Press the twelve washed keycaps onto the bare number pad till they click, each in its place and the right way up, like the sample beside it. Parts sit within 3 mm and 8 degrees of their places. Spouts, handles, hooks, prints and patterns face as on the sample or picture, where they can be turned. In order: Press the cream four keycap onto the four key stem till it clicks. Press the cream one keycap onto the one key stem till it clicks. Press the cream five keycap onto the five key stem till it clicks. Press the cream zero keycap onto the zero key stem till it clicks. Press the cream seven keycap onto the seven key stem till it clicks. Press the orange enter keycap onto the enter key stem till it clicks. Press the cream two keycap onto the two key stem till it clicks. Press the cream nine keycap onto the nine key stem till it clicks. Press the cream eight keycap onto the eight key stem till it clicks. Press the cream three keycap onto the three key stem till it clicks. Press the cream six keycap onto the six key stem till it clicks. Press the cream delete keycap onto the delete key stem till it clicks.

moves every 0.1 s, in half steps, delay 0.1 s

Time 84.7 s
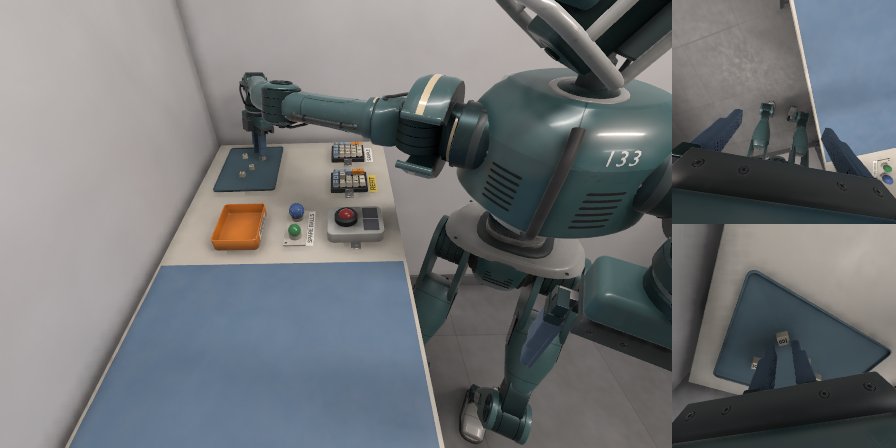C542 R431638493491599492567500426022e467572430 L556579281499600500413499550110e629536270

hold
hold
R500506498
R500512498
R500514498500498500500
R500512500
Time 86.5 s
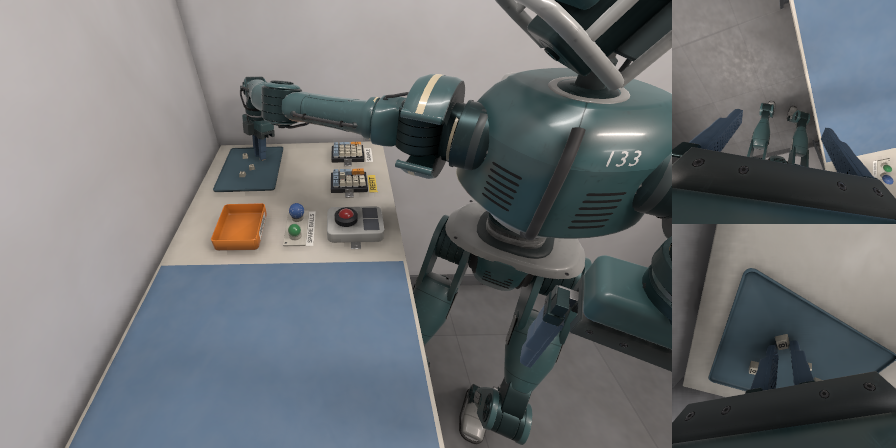C542 R431641493491599492568500427019e467572431 L556579281499600500413499550110e629536270

hold
hold
R500502500
hold
hold
R500500500500500500493
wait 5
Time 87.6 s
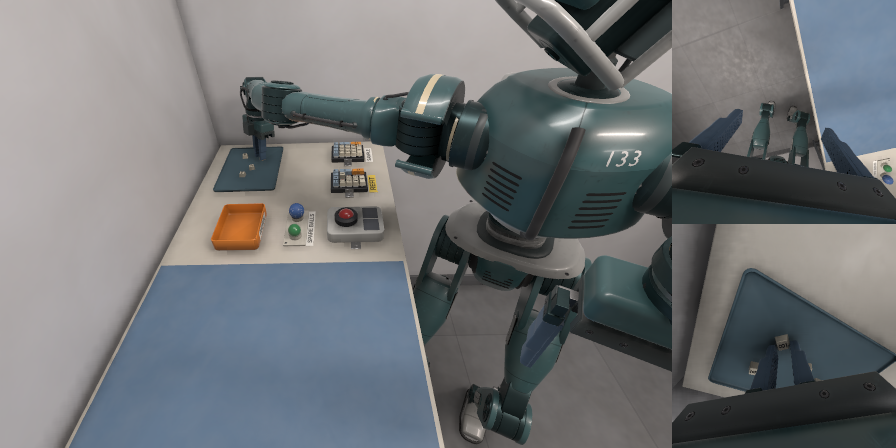C542 R431641493491599492568500427015e467572431 L556579281499600500413499550110e629536270

hold
hold
R502476500
R504454498
R520450488500494500500
R542460474500486500500
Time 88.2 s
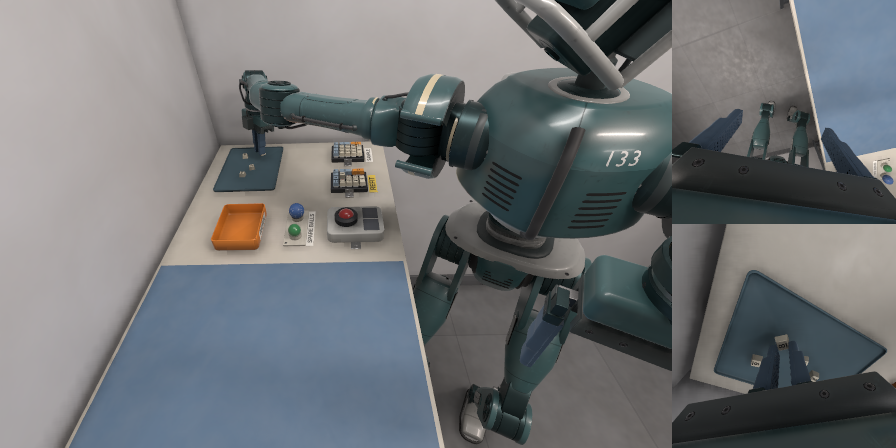C542 R432635492491599492568500427015e466572429 L556579281499600500413499550110e629536270

R572476456500474500500
R596492441498466500500
R610500433498462500500
R616502429498460500500e486508434
R616502429500460498500
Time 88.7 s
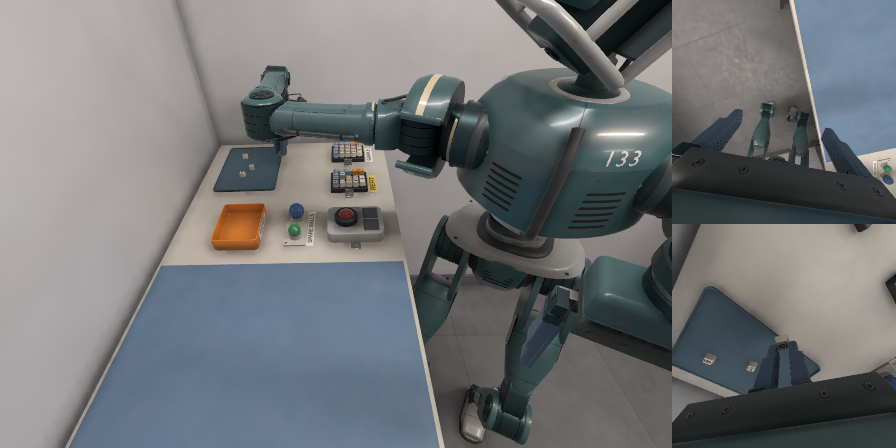C542 R457630478493599490587501450015e460572409 L556579281499600500413499550110e629536270

R616502429500460498500
R614500431498460498500
R614502433498460498500
R612506435498460500500e498510474
R606508435498462500500
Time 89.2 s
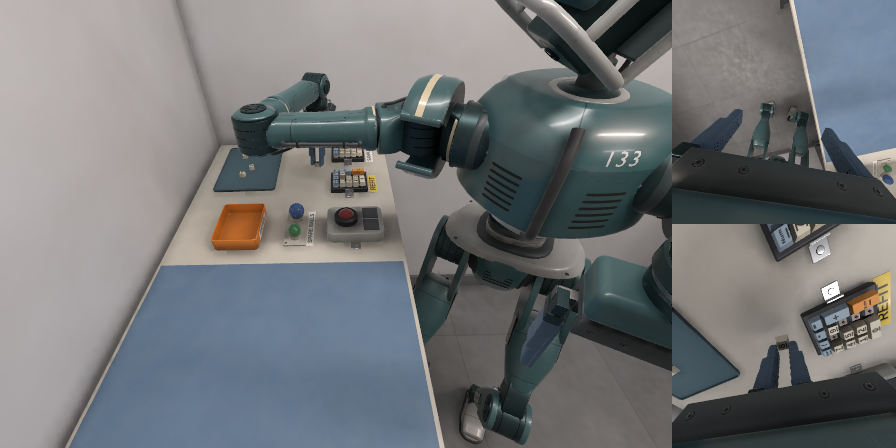C542 R486631460497599489599501483015e459573398 L556579281499600500413499550110e629536270

R582508451498470498500
R554508466498480498500
R528506484498490498500
hold
hold
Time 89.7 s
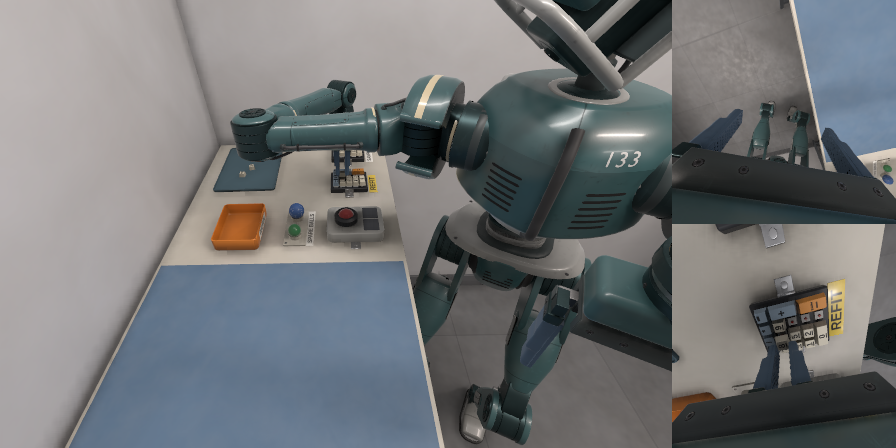C542 R499632453499599488600500499015e459574397 L556579281499600500413499550110e629536270

R500500500
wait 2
R500506500
R498510500500498500500
R498512500
R498512498
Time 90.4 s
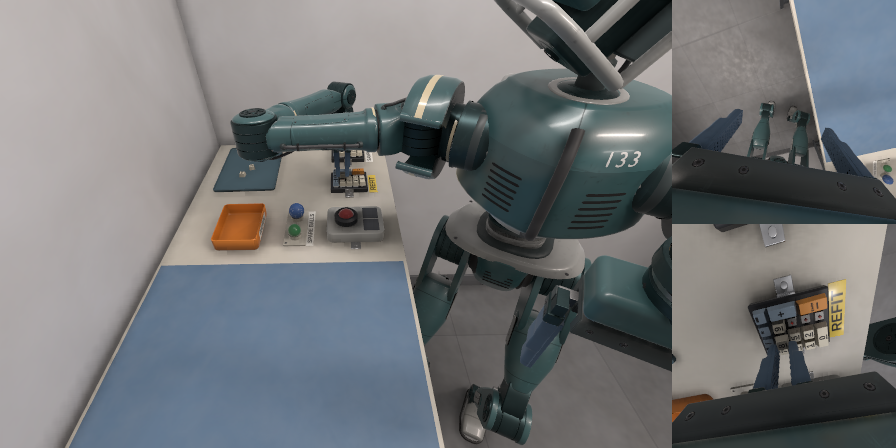C542 R499633453500599488600500500015e459574397 L556579281499600500413499550110e629536270

R500510498
R500508500
hold
R500502500500500500505
hold
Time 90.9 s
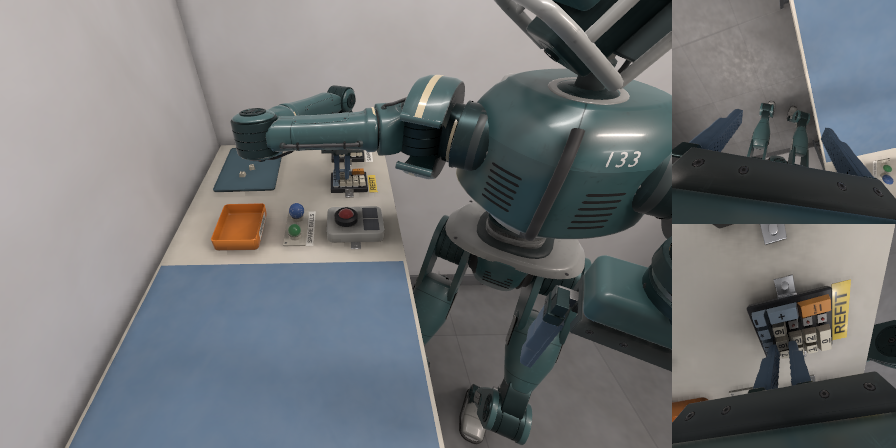C542 R499635453500599488600500500015e459573397 L556579281499600500413499550110e629536270

hold
hold
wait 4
R500496500
R500494498500500500497
R500494498
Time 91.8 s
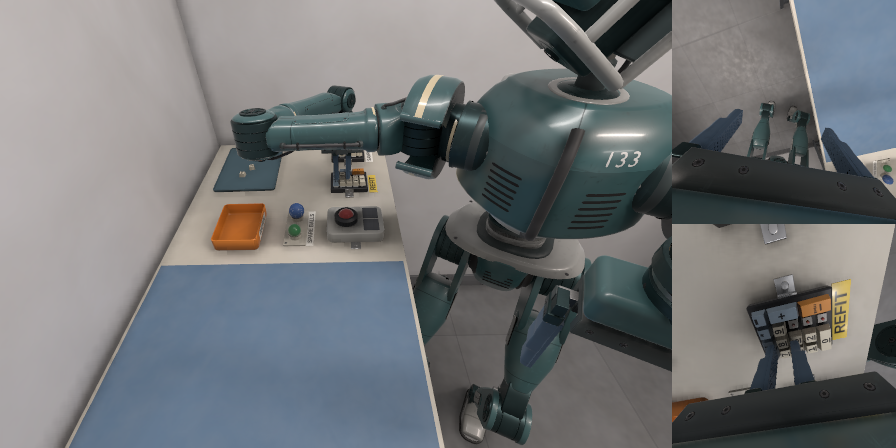C542 R499635453500599488600500500020e459573397 L556579281499600500413499550110e629536270

R500496498500500500482
hold
R500502498
R500508500
R500514500
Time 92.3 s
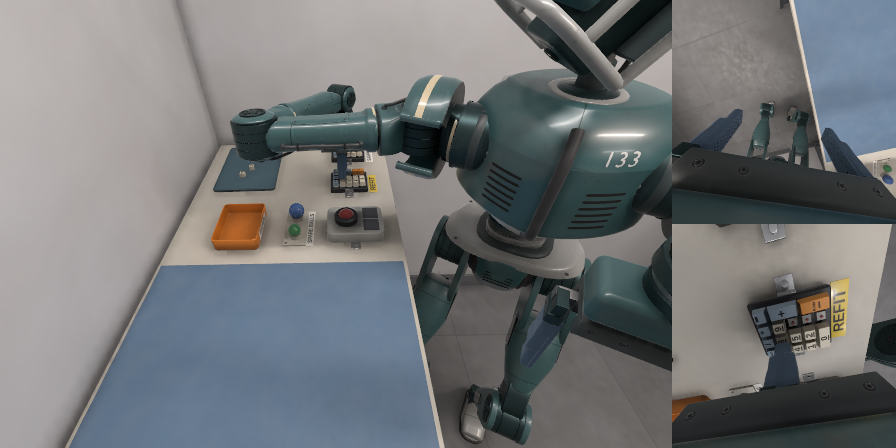C542 R499635452500599488600500500000e459573396 L556579281499600500413499550110e629536270

R500516500
R500520500
hold
hold
hold
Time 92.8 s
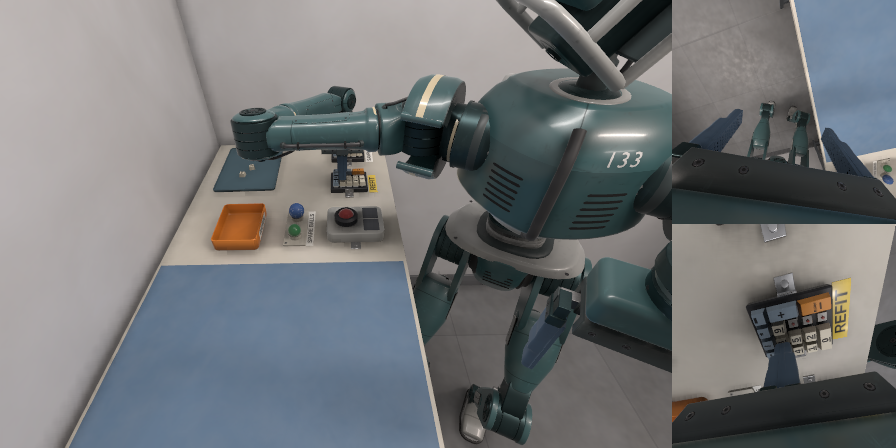C542 R499636452500599488600500500000e458573397 L556579281499600500413499550110e629536270

R498506500
R494494502498498498512
R474484506500484500500
R450478512500468500521
R418486519500450502500
R392496527500436502500e502508476
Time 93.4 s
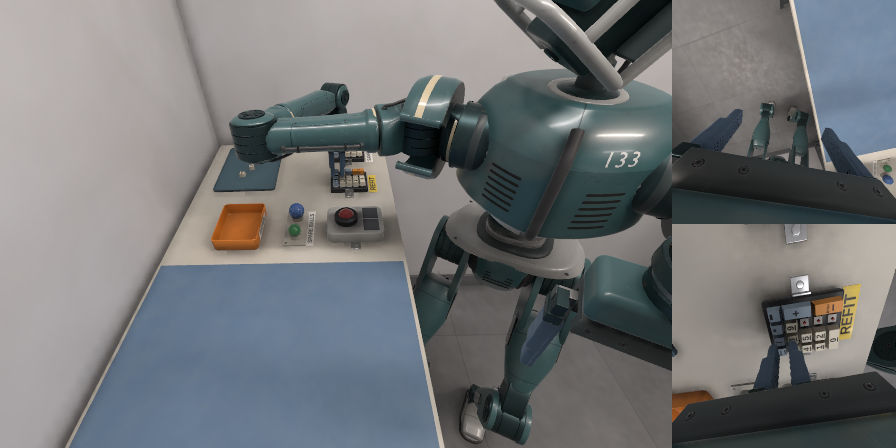C542 R491632454502599488599500515022e459573392 L556579281499600500413499550110e629536270

R380500529500430502500
R378500529500428502500
R376500529500428504500
R376502531500428504500
R374502533500428504500
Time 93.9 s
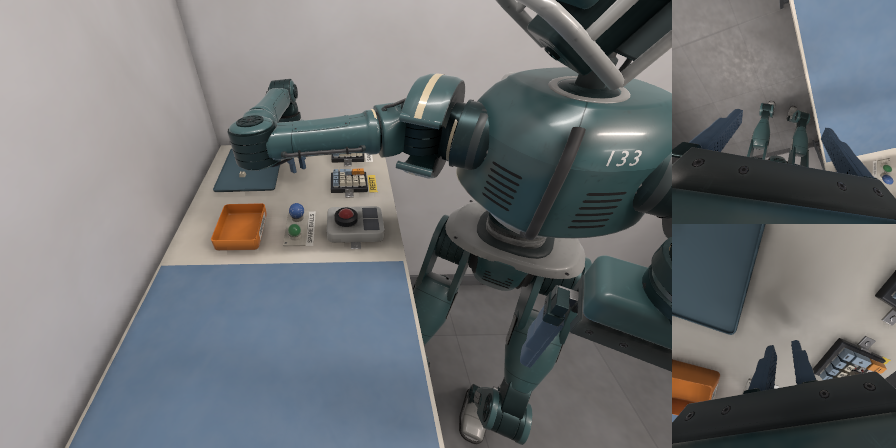C542 R460632461509599491570500571022e459574392 L556579281499600500413499550110e629536270

R374504535502428504500
R374512535502428504500e502510556
R382522531500432504500
R408524525500448504500
R440518518500466504500
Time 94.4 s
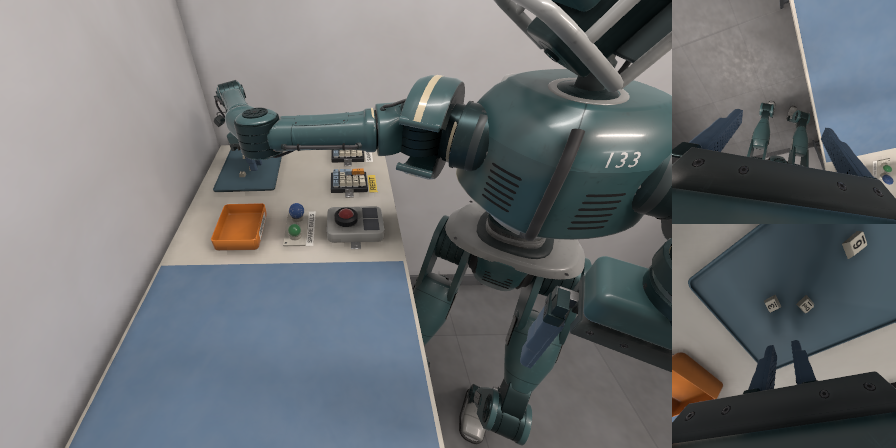C542 R428636468514599498514500599022e459576407 L556579281499600500413499550110e629537270

R472510510502484504500
R490504504
R498502502500500502500
hold
hold
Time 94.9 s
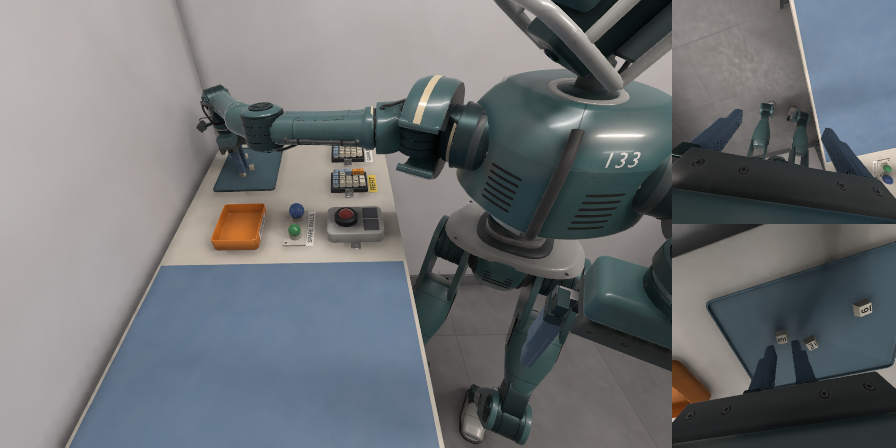C542 R423638470512599500504500600022e460576410 L556579281499600500413499550110e629537270

hold
R500506498
R500514498
R500516498
R500514500
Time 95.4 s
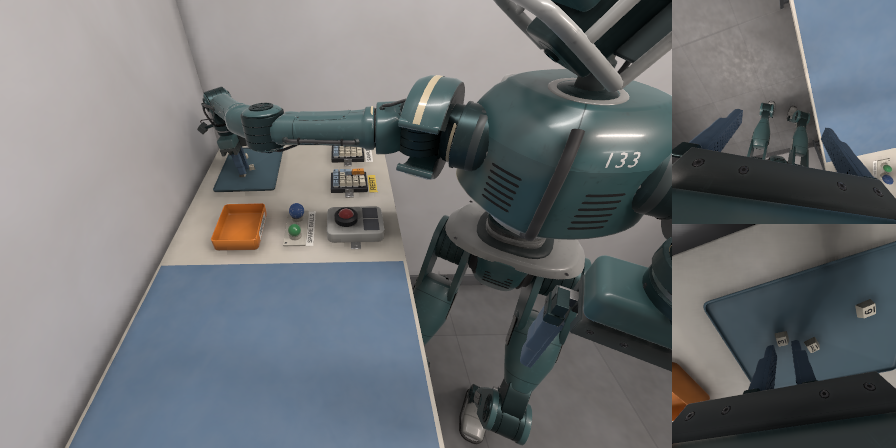C542 R423640470512599499504500600022e460576410 L556579281499600500413499550110e629537270

hold
R500504500
hold
R500502500500500500490
hold
hold
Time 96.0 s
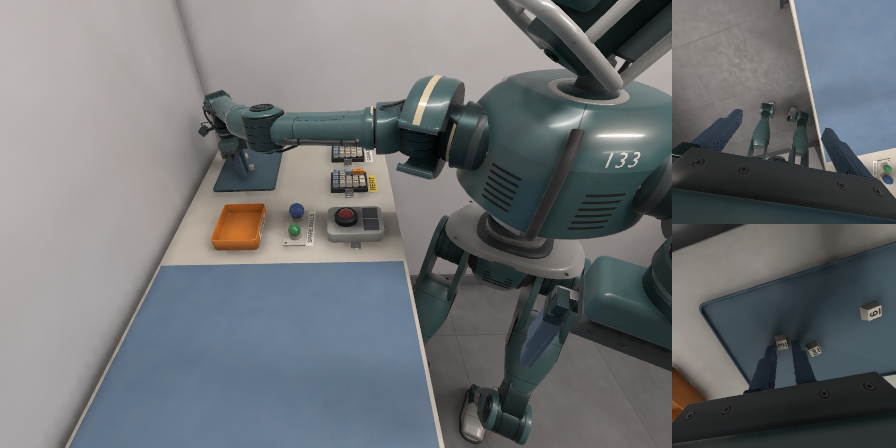C542 R423641470512599499504500600017e460577410 L556579281499600500413499550110e629537270

hold
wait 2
R500474500
R504452500500502500500
R522448496500510500500
R548456492500524498500
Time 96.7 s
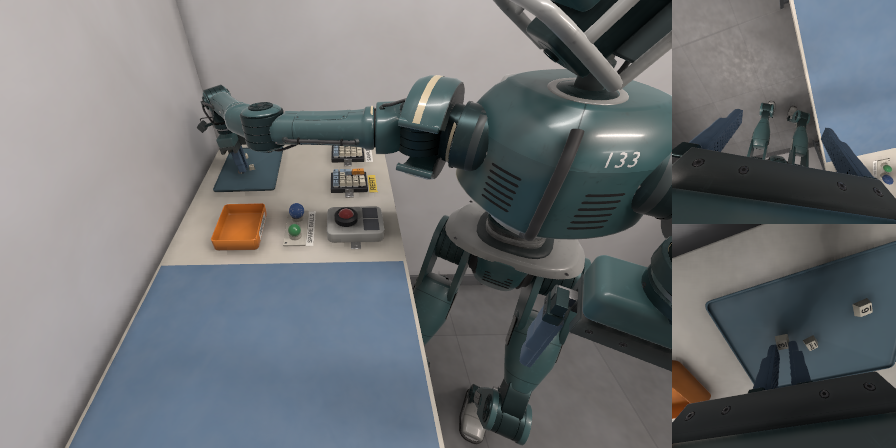C542 R424635470512599499505500600015e459575408 L556579281499600500413499550110e629537270

R580474487500540498500
R606492483500554498500
R620502481500562498500e498508450
R624502481498564496500
R624502481498562496500
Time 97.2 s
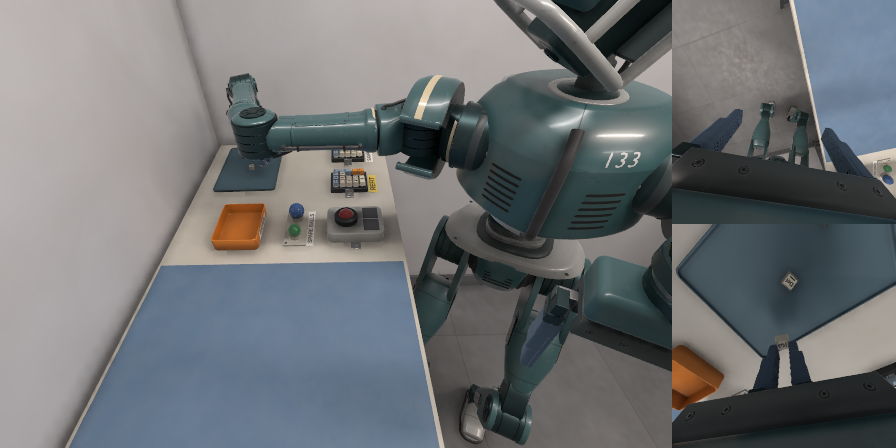C542 R448630466510599495546500589015e459574395 L556579281499600500413499550110e629536270

R624502479498562496500
R624502479500564496500
R624502481498564496500
R622502483498564496500
R622502483498564496500
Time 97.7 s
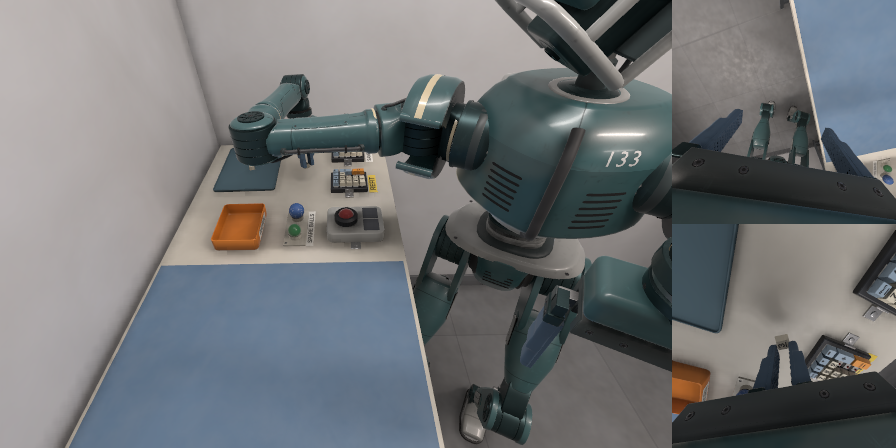C542 R476630462506599490584500555015e459574394 L556579281499600500413499550110e629536270

R618506483500562498500e502506544
R610510483500558498500
R584508489500546498500
R556506492498530498500
R526504496498514498500
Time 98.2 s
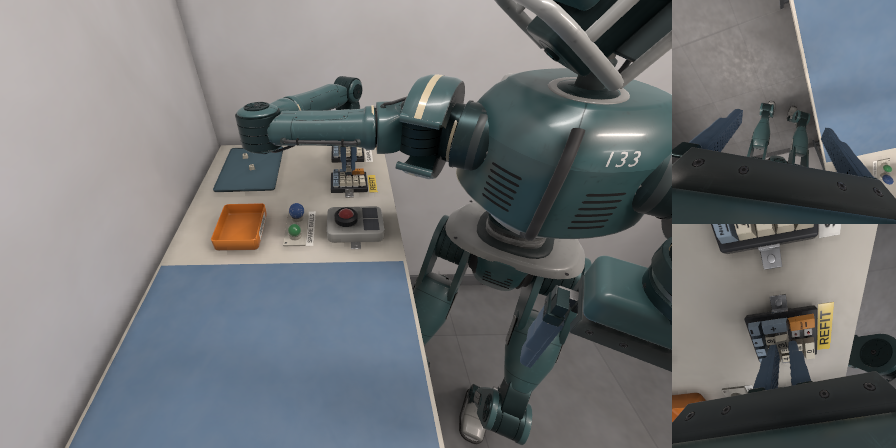C542 R505632458500599488600501505015e459573406 L556579281499600500413499550110e629536270

R510502498
hold
hold
hold
R500506500
R500512498
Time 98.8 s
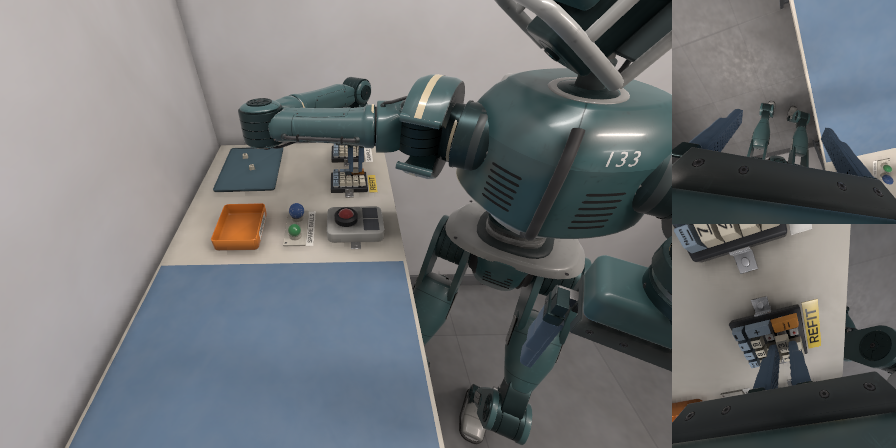C542 R509632458500599487600500499015e460573408 L556579281499600500413499550110e629536270

R500514498
R500512498
R500510500
R500508500
hold
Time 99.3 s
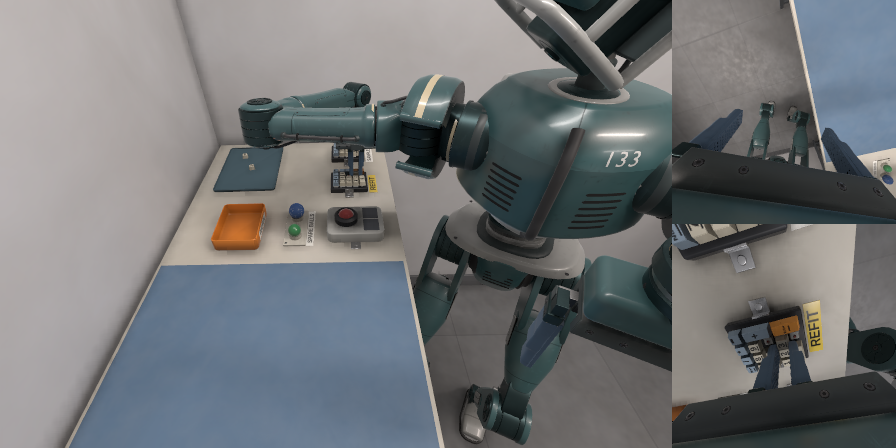C542 R509635457500599487600500499015e460573409 L556579281499600500413499550110e629536270

R500502500500500500505
hold
hold
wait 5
R500494500
R498490500500500500496
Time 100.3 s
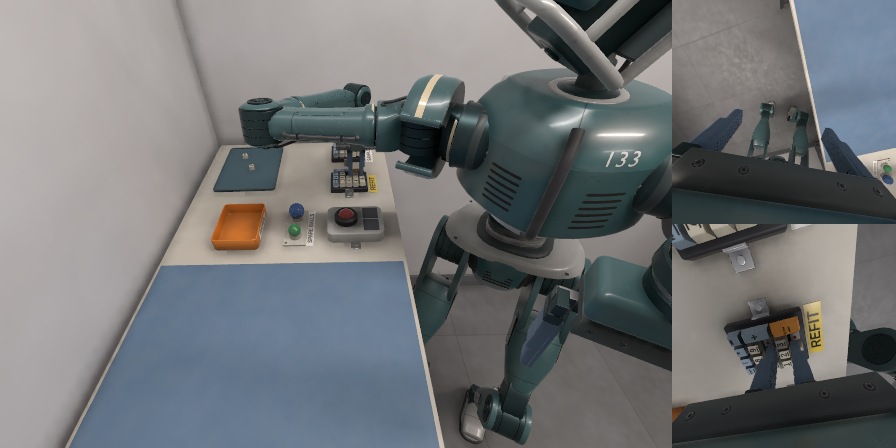C542 R509636457500599487600500499020e460573409 L556579281499600500413499550110e629536270

R498492500
R498498500500500500482
R500500500
R500502500
R500508500
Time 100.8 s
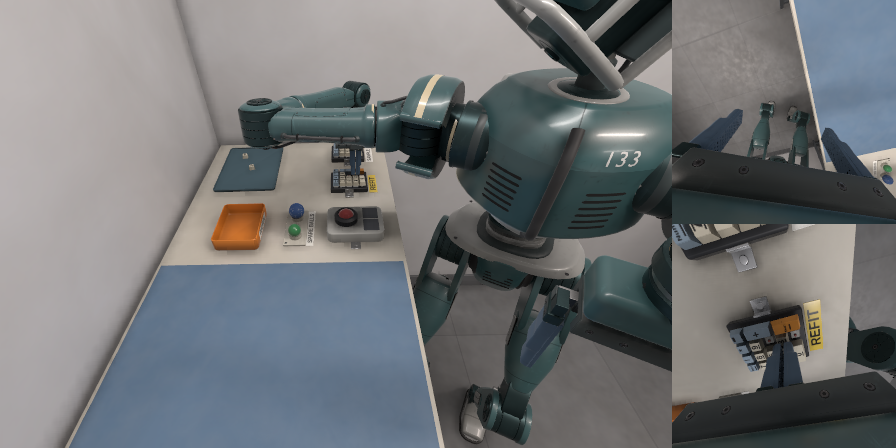C542 R508634457500599487600500499000e459573408 L556579281499600500413499550110e629536270

R500512500
R500514500
R500520498
hold
hold
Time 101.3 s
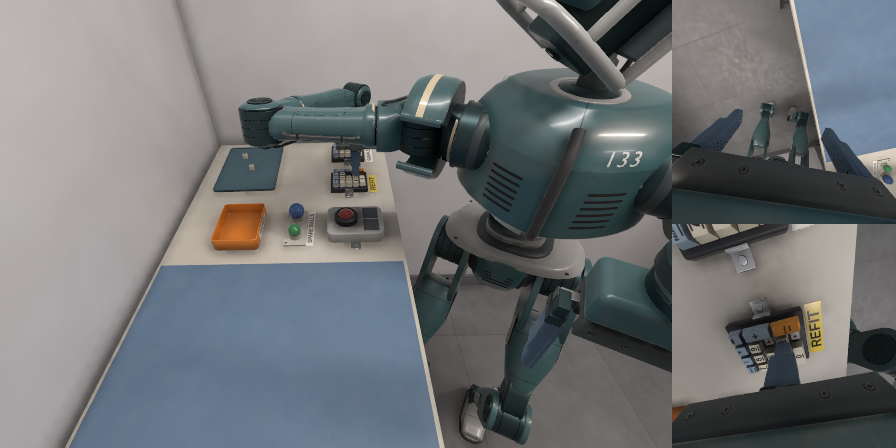C542 R508635457499599488600500499000e459573408 L556579281499600500413499550110e629536270

hold
R498506500
R494494502500500498512
R474486514504498500500
R448482526508496500522
R414488545512494500500
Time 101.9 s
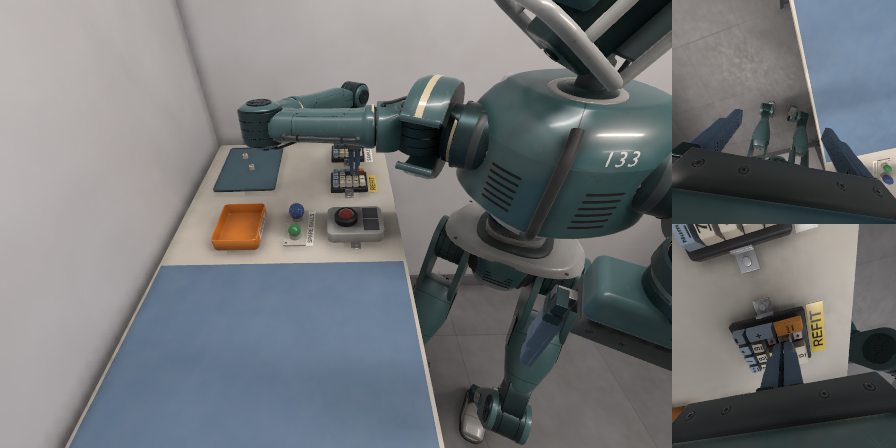C542 R506634458500599489600500499007e459573407 L556579281499600500413499550110e629536270

R390496561516494500500
R376500569518492500500e498508474
R374502569518492500500e500514488
R370500571518492502500
R370500571518492504500
